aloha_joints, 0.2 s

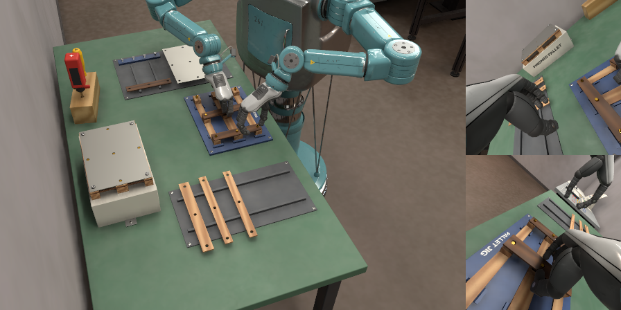R joints 83 18 -93 104 60 -52 31, 421 76 27, -6 3 -100, 46 89 0, 14, tips 16 26 107, 17 66 109, 6 45 63. L joints 97 68 -90 123 62 -62 48, 492 258 124, 0 0 -100, -97 24 0, 39, tips 16 -20 124, 21 -73 125, 4 -74 125. Torso joints 291. Base. Camera 1260 934 1016, -51 -50 -70, -70 71 0
[1.691, 1.182, -1.571, 2.141, 1.090, -1.089, 0.830, 0.40, 0.016, -0.020, 0.124, 0.021, -0.073, 0.125, 0.004, -0.074, 0.125, 1.448, 0.310, -1.622, 1.808, 1.048, -0.901, 0.539, 0.15, 0.016, 0.026, 0.107, 0.017, 0.066, 0.109, 0.006, 0.045, 0.063, 0.291, 0.000, 0.000, 0.000]

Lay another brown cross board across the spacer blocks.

[1.691, 1.182, -1.571, 2.141, 1.090, -1.090, 0.831, 0.41, 0.016, -0.020, 0.124, 0.021, -0.073, 0.125, 0.004, -0.074, 0.125, 1.442, 0.312, -1.625, 1.809, 1.040, -0.898, 0.540, 0.00, 0.015, 0.029, 0.105, 0.019, 0.059, 0.105, 0.006, 0.045, 0.063, 0.291, 0.000, 0.000, 0.000]
